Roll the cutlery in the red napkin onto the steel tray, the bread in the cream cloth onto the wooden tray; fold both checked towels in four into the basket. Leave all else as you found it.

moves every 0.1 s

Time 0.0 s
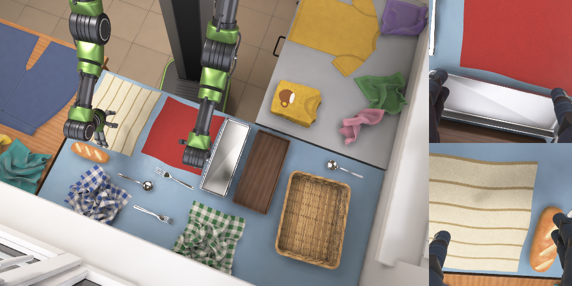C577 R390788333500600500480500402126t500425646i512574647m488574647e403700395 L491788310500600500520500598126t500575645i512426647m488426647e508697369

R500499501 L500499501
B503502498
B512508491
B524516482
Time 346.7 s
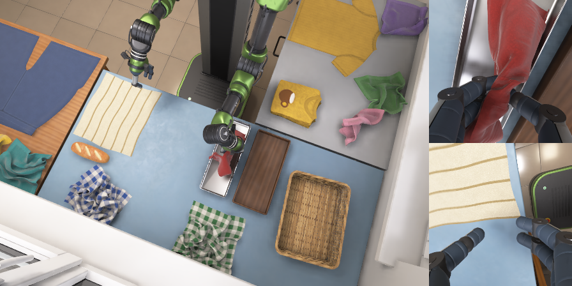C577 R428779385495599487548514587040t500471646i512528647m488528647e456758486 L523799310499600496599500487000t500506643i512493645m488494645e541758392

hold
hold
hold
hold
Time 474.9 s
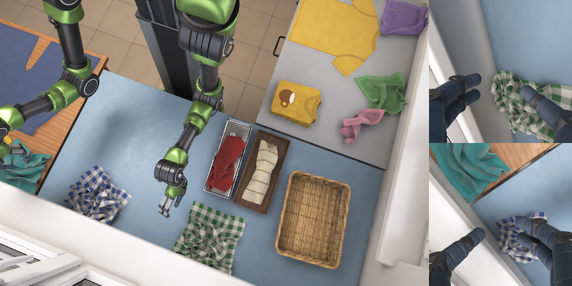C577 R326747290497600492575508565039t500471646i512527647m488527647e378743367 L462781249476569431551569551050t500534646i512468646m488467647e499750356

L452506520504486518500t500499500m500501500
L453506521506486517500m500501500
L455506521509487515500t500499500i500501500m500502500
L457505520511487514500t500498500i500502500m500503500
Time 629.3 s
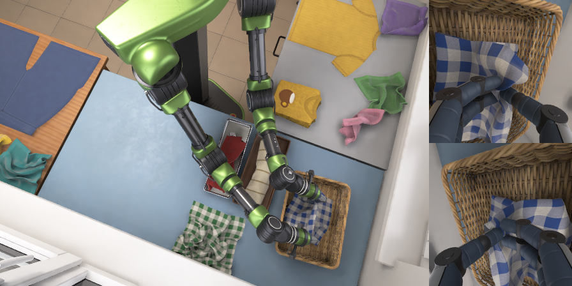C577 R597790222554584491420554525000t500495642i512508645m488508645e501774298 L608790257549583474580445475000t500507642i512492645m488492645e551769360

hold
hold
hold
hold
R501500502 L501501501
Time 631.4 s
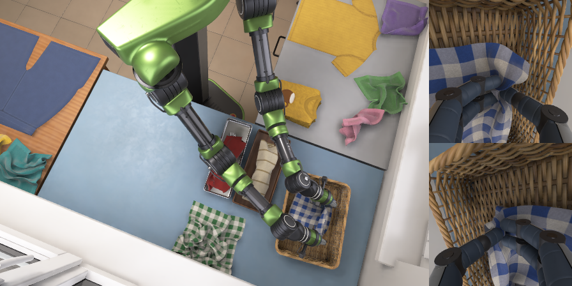C577 R610804218549586484420552531000t500495642i512508645m488508645e509769297 L623804253545585474580448469000t500507642i512492645m488491645e560764357

R514511498499502502500 L515512497501501501500
R512511498499502502500 L515511497501501501500
R511509498499502502500 L513510498
R508507499 L510507499500501501500
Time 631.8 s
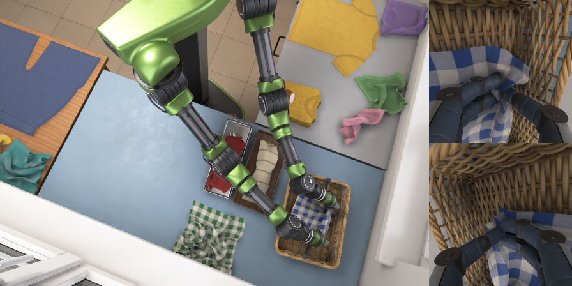C577 R614808217547587482420550532000t500495642i512508645m488508645e513765296 L628808251544586474580449467000t500507642i512492645m488491645e563760354

R506505500 L507504500500501501500
R503502501499501500500 L504502501
hold
hold
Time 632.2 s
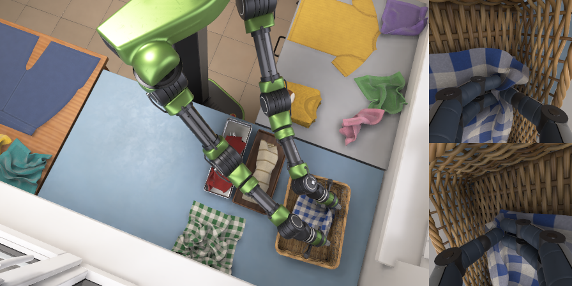C577 R615809216546587481420550533000t500495642i512508645m488508645e515763295 L629809251543586474580450467000t500507642i512492645m488491645e564758353

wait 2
R500500502 L500500502
hold
R500500502 L500501502
R500500501t500512494i500489495m500490495 Lt500487494i500511495m500512495
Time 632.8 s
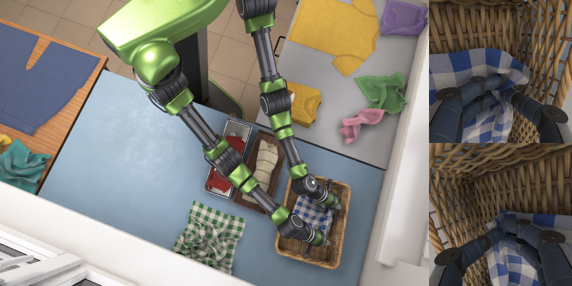C577 R615809216546586481420550533000t500495642i512508645m488508645e515763295 L629809251543586474580450467000t500507642i512492645m488491645e564757353

R501499501t500508496i500492497m500492497 L501500501t500489495i500510496m500511496
Rt500507497i500493497m500494497 L501499501i500509496m500510496
R502498501t500503499i500496499m500496499 L502498501t500493497i500506498m500507497
R502497501t500496501i500502500m500502500 L502498502t500502501i500499500m500499500
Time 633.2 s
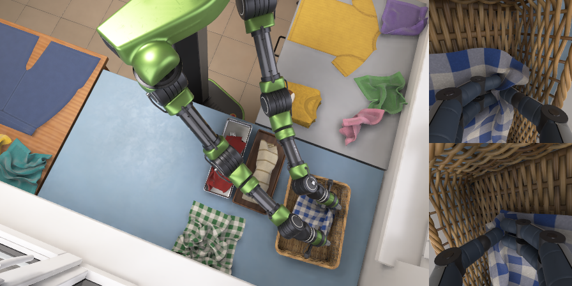C577 R616809216546586481420550533000t500494642i512508645m488508645e515763295 L630809250543586474580450467000t500507642i512492645m488491645e564756352

R502497501t500491503i500506502m500506502 L502498502t500508503i500494502m500495501
R502497501t500489503i500507501m500508501 L502497501t500511503i500492502m500492501
R502497501t500491502i500507501m500507501 L502497501t500511503i500492502m500492501
Rt500494501m500505501 L502496501t500506501
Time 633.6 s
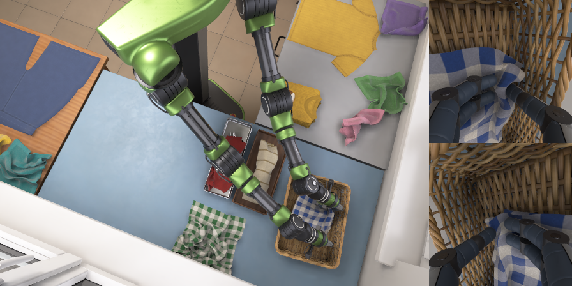C577 R616809216546586481420550533013t500484645i512514646m488514646e516761295 L631809250543587474580450467014t500516645i512486647m488485646e565755352

R501497501t500496500i500504500m500504500 L502497501t500503500i500496500
R501497501t500497500i500504500m500504500 L502496501t500502500i500496500m500497500
R500494501 L500494502i500497500m500498500
R498491502 L498492504t500501500
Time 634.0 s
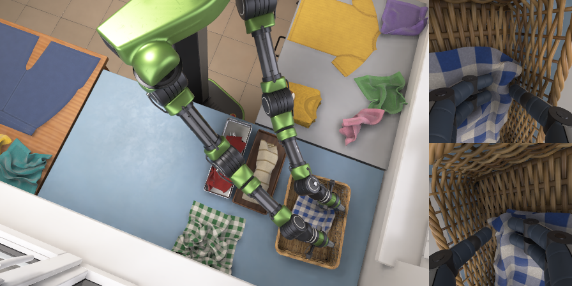C577 R617808216546586481420550533021t500480645i512518646m488519646e516761294 L631808250543586474580450467021t500520646i512481647m488481647e565755352

R494487503 L495488506
R492484505t500499500 L492484507t500501500i500499500m500499500
R490482506 L491481507
R490480506t500499500i500501500m500501500 L491480507t500501500i500499500m500499500
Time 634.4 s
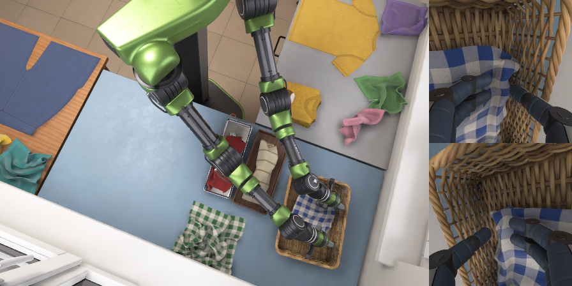C577 R615804216546586481420550533023t500479646i512519646m488519647e515764295 L630804251543586474580450467023t500521646i512480647m488480647e564759354

R490476505t500499500 L492477507
R492473505t500499500i500502500m500502500 L492473506t500501500i500499500m500499500
R493466504t500499500m500501500 L493467505t500501500m500499500
R495462504t500498500i500502500m500502500 L495462504t500502500i500498500m500498500
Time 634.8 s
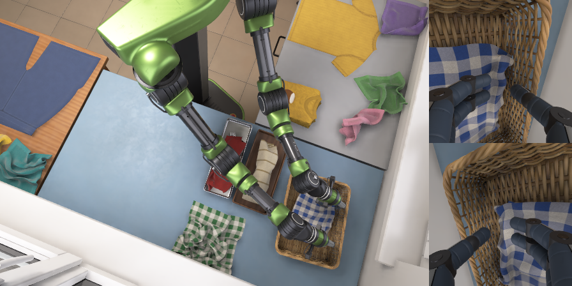C577 R613798217547586481420550533025t500479646i512520646m488521647e513766297 L627798253543586474580450467025t500521646i512480647m488480647e562762356

R495458503m500501500 L496458504
R496457503t500498500i500502500m500502500 L496456504t500502500i500498500m500498500
R496456503m500501500 L496456504
R496457503m500501500 L496457503
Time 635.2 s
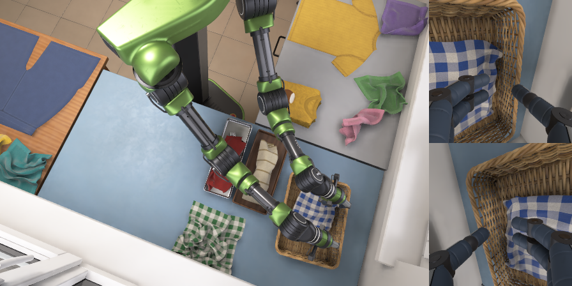C577 R611784218546586481420550533029t500476646i512523646m488522647e513765296 L626784253543586474580450467029t500524646i512478647m488478647e562761355

R497462503 L497463503
R497470502 L498470503
R498481502 L499481502
L499490502
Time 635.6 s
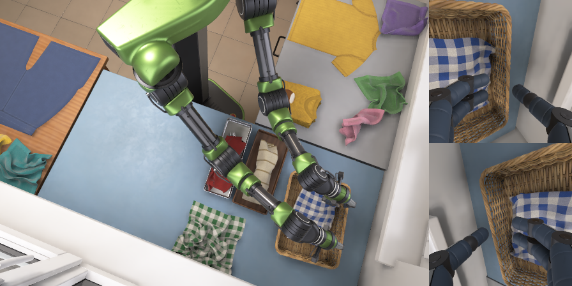C577 R610774218546586481420550533030t500476646i512523646m488523647e514763294 L625774254543586474580450467029t500524646i512477647m488477647e562759354

hold
R500497502
hold
hold
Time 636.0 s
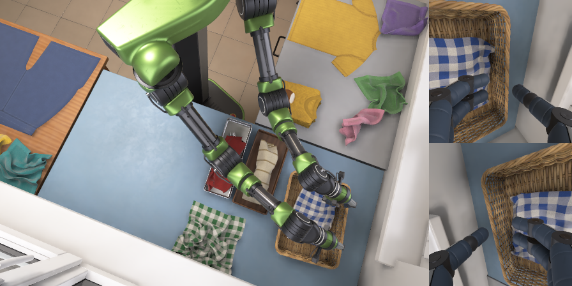C577 R610773218546586481420550533030t500476646i512523646m488523647e514763294 L625773254543586474580450467029t500524646i512477647m488477647e562759353

hold
R500496501 L500496502
R500492501e501490499 L500492502e501490499
R500486501e501483499 L500485501e501484499
R500479502e501477499 L500479501e501477499
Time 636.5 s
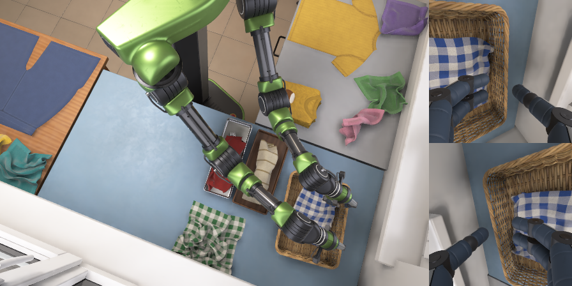C577 R610771218546586481420550533030t500476646i512523646m488523647e514761294 L625772254543587474580450467029t500524646i512477647m488477647e562757353

R499474502e501473499 L500474502e501473499
R499468502e502469498 L500468502e501469498
R500464502e502466498 L500464502e501467498
R500465501e502466498 L500465502e501467498
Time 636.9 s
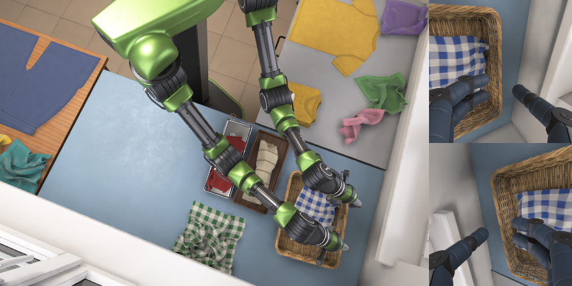C577 R610762218546586481420550533030t500476646i512523646m488523647e514753294 L625762254543586474580450467029t500524646i512477647m488477647e562749353

R500466502e502466498 L500466502e501467498
R500468502e502467498 L500468502e501467498
R499468502e502467498 L500469501e501467498
R499468502e501467498 L499469501e501468498
